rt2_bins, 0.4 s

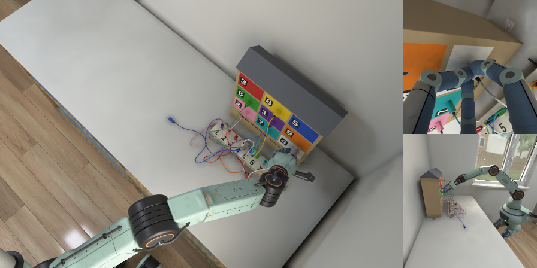R 703 -336 139, 80 -1 -60, -59 20 -79, 1, tips 0 -2 143, 11 2 146, -11 3 146. Base. Camera 190 -310 1284, 32 21 -92, 58 -82 1

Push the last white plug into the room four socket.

0 121 129 128 128 128 128 232 128 117 131 143 135 134 114 135 134 128 128 128
